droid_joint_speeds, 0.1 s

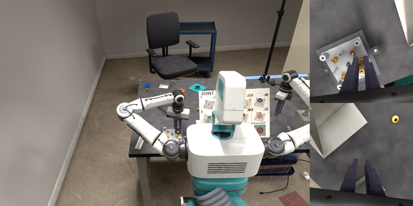R joints 122 72 -94 95 103 -115 -18, 400 -431 103, 0 0 -100, 69 -72 0, 18. L joints 125 53 -97 129 119 -93 61, 309 192 56, 0 0 -100, -25 -97 0, 13. Torso joints 209. Base. Camera -707 252 990, 82 6 -57, 3 -100 -6

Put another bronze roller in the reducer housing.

[0.00, 0.00, 0.00, 0.00, 0.00, 0.00, 0.00, 0.86, -0.04, 0.00, -0.03, 0.04, -0.06, 0.03, 0.01, 0.78, 0.000, 0.000, 0.000, 0.00]
